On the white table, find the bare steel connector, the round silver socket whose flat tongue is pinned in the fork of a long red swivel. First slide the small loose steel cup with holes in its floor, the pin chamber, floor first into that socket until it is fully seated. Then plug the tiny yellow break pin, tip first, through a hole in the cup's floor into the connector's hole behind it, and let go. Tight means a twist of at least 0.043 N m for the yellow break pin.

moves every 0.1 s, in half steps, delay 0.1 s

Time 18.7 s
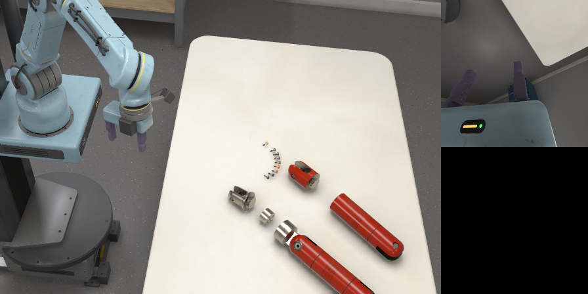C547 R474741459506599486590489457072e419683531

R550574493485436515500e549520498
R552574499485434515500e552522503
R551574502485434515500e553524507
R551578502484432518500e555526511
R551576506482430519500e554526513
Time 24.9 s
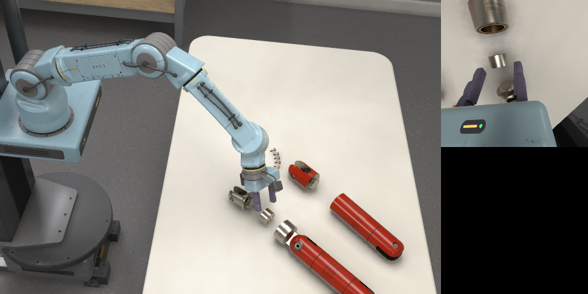C547 R548814475519586453429479433052e475732534

R503544503
R502548505500500500495e515530509
R504538505
R505522507
R503508503
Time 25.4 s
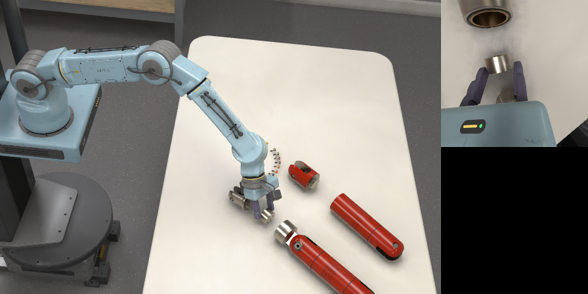C547 R549825476519586453429479433047e478739535

hold
hold
R500498500500500500460
R500500500500500500460
R499500498500500500460
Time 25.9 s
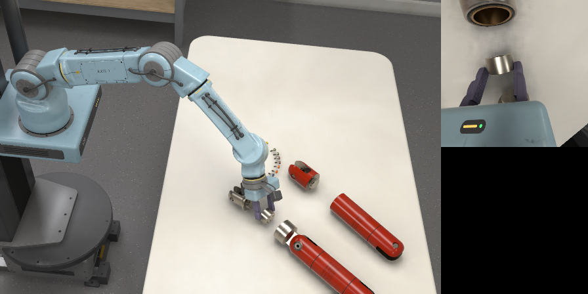C547 R549826476519586453429479433046e478739535

R499500498500500500490
R500500500500500500490
R500500500500500500490
hold
hold
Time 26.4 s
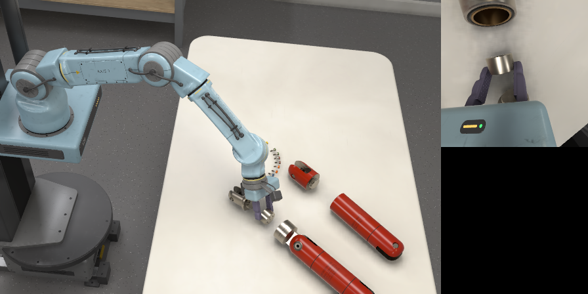C547 R549826476519586453429479433040e478739535

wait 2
R502500499503500497500
R503498497508500492500
R506496493512500488500
R508496492516502486500
R510498489518502486500
R512498488517500484500
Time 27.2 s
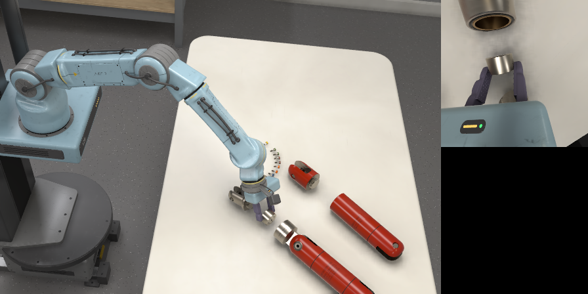C547 R550826475524588459428488432040e476738529

R511498484515500485500
R512498484515502485500
R513498481517502484500e479512442
R512498484516500486500e473514440
R509498485512500488500e479512452
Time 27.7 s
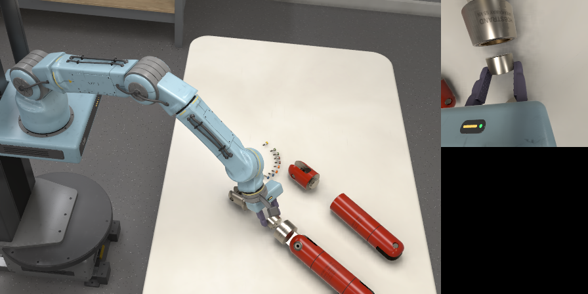C547 R554825471538589474426512433040e471739516

R507500490508500492500e487510471
hold
hold
hold
hold
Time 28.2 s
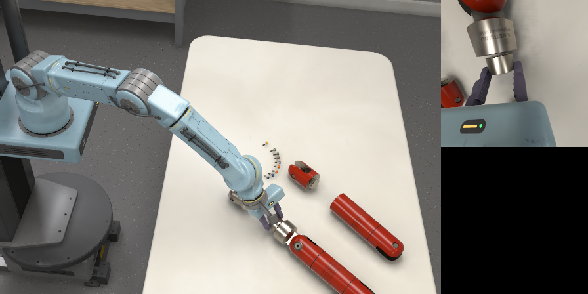C547 R555825468543588480427520434040e468741509

hold
R503498501494500492500
R503498501487500486500
R503500501488500488500
R504502498492500492500
R503502497
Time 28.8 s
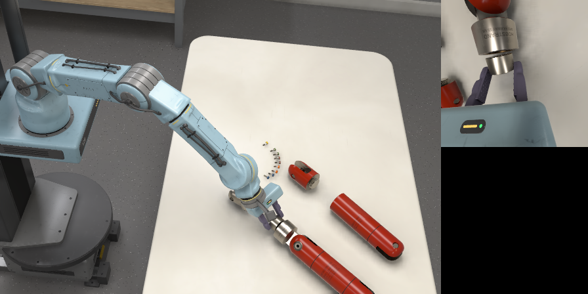C547 R556825468549583474429521433040e468739511

R501500497497500499500
hold
R500502500
R502502499503500501500
R502500499503500503500
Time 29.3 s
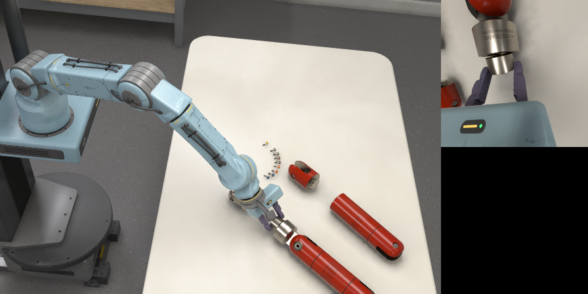C547 R556826468550582472429521433040e468739512

R501500497504500505500
R503498497508502508500
R504498494510502507500
R505498491507502506500
R507498490504502505500
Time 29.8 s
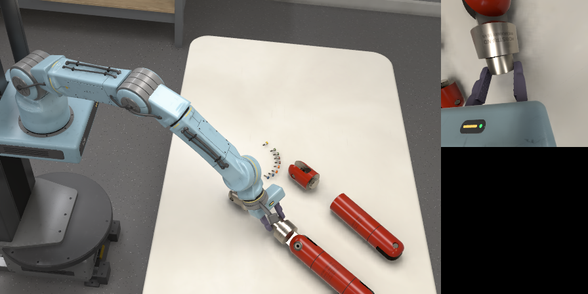C547 R557825468546586478428521434040e468742509

R508498488503502503500
R507498486
hold
R502500499
hold
